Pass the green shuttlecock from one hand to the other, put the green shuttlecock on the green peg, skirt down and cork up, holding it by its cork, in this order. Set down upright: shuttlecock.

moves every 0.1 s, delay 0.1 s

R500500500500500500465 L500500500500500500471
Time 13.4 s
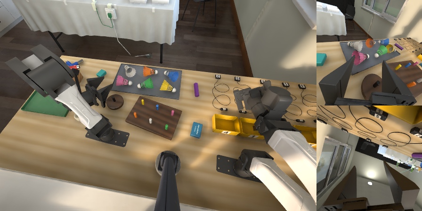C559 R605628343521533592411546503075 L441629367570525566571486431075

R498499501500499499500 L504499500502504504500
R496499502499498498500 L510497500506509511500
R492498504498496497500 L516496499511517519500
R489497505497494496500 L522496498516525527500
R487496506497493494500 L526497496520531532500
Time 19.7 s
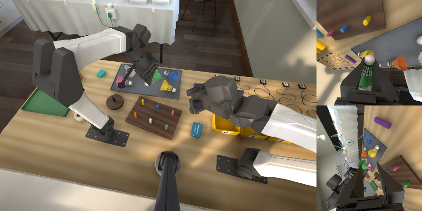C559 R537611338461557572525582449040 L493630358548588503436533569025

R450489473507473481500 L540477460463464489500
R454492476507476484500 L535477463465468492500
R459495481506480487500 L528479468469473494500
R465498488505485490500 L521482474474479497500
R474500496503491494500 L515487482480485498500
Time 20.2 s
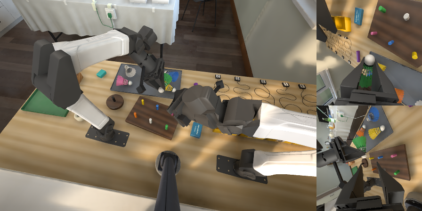C559 R517608328451561562558576470040 L507621344560579486422561510025

R482502501502495497500 L510491487486490499500
R489501502 L506494492492494499500
hold
hold
hold
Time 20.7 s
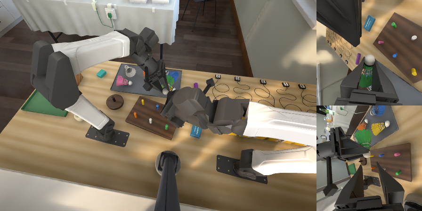C559 R514609329451562561561575473040 L510619341562577483422562495025

R491503505503503502500
R486508511505507503500
R485514516506508503500
R488517518505508502500
R491515515
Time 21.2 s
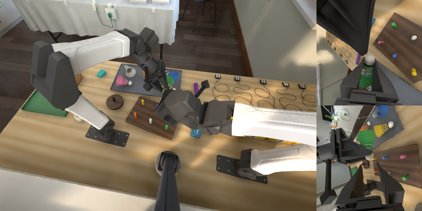C559 R509613334454557569556578473040 L510619341562577483422562495025

R494511513502503501500
R499507509
hold
hold
hold
R501504506
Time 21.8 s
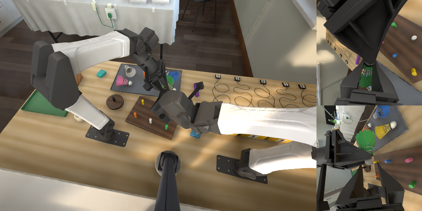C559 R507615337455555570555579473040 L510619341562577483422562495025

R501505510500500498500
R501506511
R500504508
R499501505500499500500
R499499503
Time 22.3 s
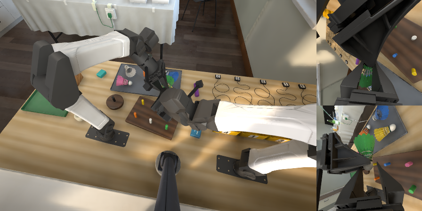C559 R508617340456556570556578473040 L510619341562577483422562495025

hold
R499499501500500501494
hold
hold
hold
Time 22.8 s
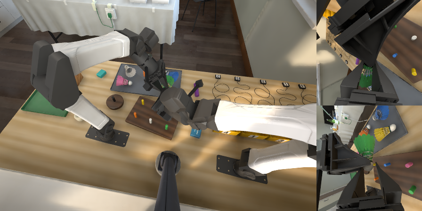C559 R508617340456556570557578473034 L510619341562577483422562495025

R499499501500500500488
hold
R501501502500500500495
hold
R500501501
hold
hold
L500499498499500500519
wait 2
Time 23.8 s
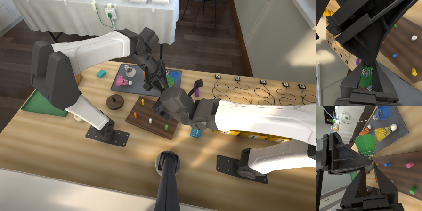C559 R508617340456556570556578473025 L510619341562577482422562495042

hold
L497495501501500499500
L491489506503501500500
R500500499496502503500 L480484514509503500500
R501500496490505509500 L467481523518504501500
R502499492483509516500 L459484526525506502500
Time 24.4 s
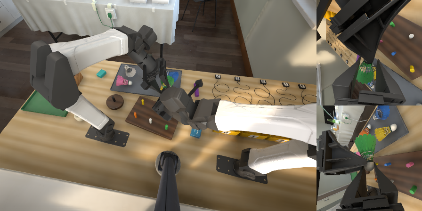C559 R508617340455557569555578471025 L506616344561578486421562500044

R502498487476513524500 L457488525530508504500
R502497481469517528500 L461493522528508506500
R502497475464520530500 L468495518524507506500
R503497469461523530500 L478496512517505505500
R504498465460524528500 L488496506
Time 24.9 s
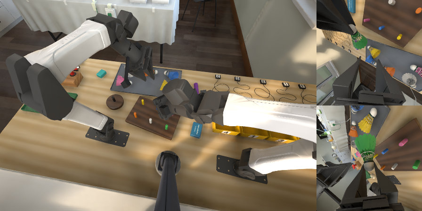C559 R509617332447565555515571431025 L490612354556582511420551531044

R504497463461524525500
R503496464462523522500
R502495468466520519500
R501495473471517515500
R501494479478513511500
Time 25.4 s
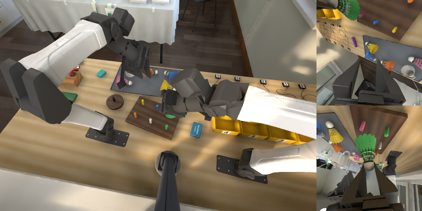C559 R510617318439571536470521407025 L488612355555582514420549534044

R500494484484510508500
R500495490490506505500
R500496495495504503500
hold
hold
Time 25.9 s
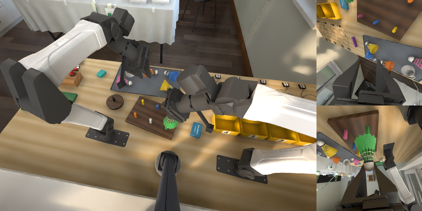C559 R510616312436571530458500409025 L488612355555582514420549534044

hold
R495512501497500504500
R490525501496500506500
R492536500496500505500
R496538499
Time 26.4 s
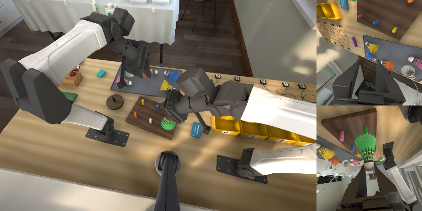C559 R507622312433569527458495409025 L488612355555582514420549534044

R500533499
R501527500499500500500
R500520501
R500515500
R500509500499500500500
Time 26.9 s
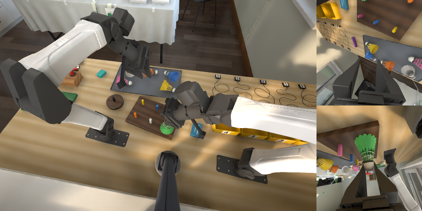C559 R507633312433569527458494409025 L488612355555582514420549534044

hold
hold
R500503500499500500530
hold
hold
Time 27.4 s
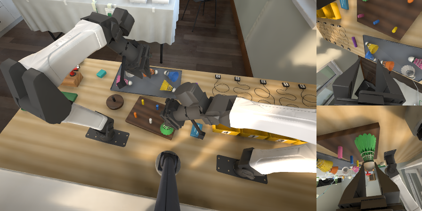C559 R508634312433569526458493409052 L488612355555582514420549534044

R500502500500500500500
R500501499
R504495499
R508486498500500501500
R513474495501500502500
R516464495502500504500
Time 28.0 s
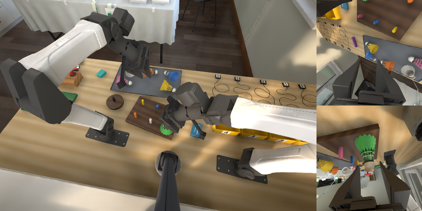C559 R509632312433569526458493409055 L488612355555582514420549534044

R520456494503500506500
R523455493503500506500
R524459492503501506500
R523464491503501506500
R521471492502500505500
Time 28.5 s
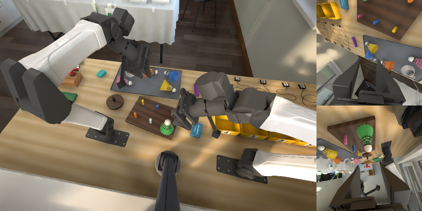C559 R518614309428562530458494410055 L488612355555582514420549534044

R517477493502500504500
R511485495
R505492496501499502500
R502496498
hold
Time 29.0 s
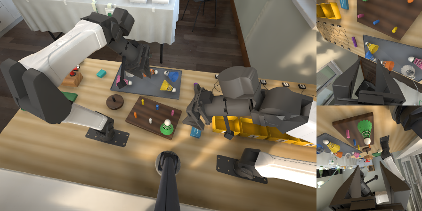C559 R523607307425558531458494410055 L488612355555582514420549534044

hold
hold
hold
hold
hold
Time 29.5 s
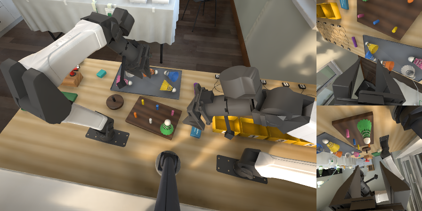C559 R523607307425558531458494409055 L488612355555582514420549534044

hold
hold
hold
hold
hold
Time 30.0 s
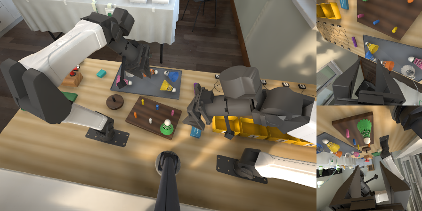C559 R523607307425558531458494409055 L488612355555582514420549534044

done
